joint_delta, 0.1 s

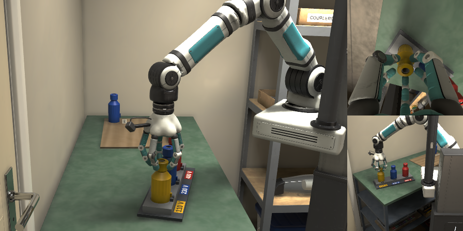R joints -66 38 89 0 54 149, 304 546 150, -1 0 -100, 12 -99 0, 48, tips 0 -31 147, 29 -10 146, 20 25 146, -18 26 146, -30 -10 146. Torso joints 728. Base. Camera -265 1391 581, 51 -81 -27, -84 -55 4

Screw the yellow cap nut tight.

R501482505500513499499t500500500i500500500m500500500r500500500l499500500 B500500500
